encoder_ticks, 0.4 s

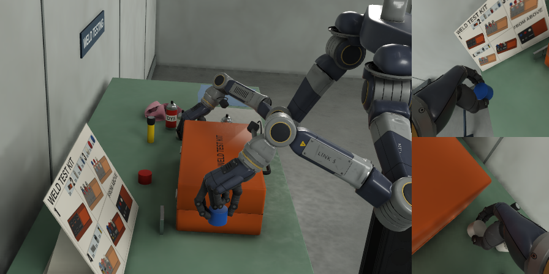R joints -7 38 58 74 2 -79 -65, 550 -357 51, 0 0 -100, 96 27 0, 35, tips 15 21 124, 24 71 125, 6 71 126, -10 42 56, -22 41 51. L joints 83 59 -72 104 49 -77 20, 476 400 212, 0 0 -100, -98 -17 0, 37, tips 15 -20 124, 24 -72 125, 6 -72 125, -10 -43 56, -22 -42 51. Torso joints 635. Base. Camera 542 1419 837, -2 -92 -40, -100 0 7
1974,2476,2704,2892,2073,1149,1305,35,15,21,124,24,71,125,6,71,126,-10,42,56,-22,41,51,2988,2724,1226,3236,2611,1166,2276,37,15,-20,124,24,-72,125,6,-72,125,-10,-43,56,-22,-42,51,635,0,0,2048

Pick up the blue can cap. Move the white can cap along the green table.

1975,2475,2704,2889,2075,1153,1303,20,16,40,119,23,61,123,6,60,122,-11,42,56,-21,41,52,2996,2721,1227,3236,2610,1166,2273,21,16,-34,121,23,-65,124,6,-66,123,-11,-42,56,-22,-42,51,635,0,0,2048
